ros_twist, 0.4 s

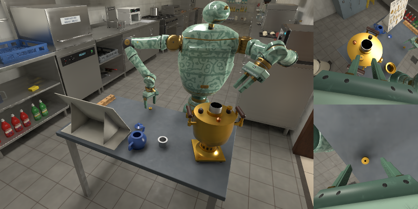R 188 -397 46, 1 0 -100, 80 -60 1, 85. L 589 64 406, 16 -62 -77, -96 -26 1, 34. Base. Camera 1390 -265 788, -85 -6 -52, -7 100 0

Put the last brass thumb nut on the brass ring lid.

right_twist: {linear: {x: 0.000, y: 0.000, z: -0.007}, angular: {x: 0.00, y: 0.00, z: 0.00}}
right_gripper: {position: 0.045}
left_twist: {linear: {x: 0.000, y: 0.000, z: 0.000}, angular: {x: 0.00, y: 0.00, z: 0.00}}
left_gripper: {position: 0.034}
cmd_vel: {linear: {x: 0.000, y: 0.000}, angular: {z: 0.000}}
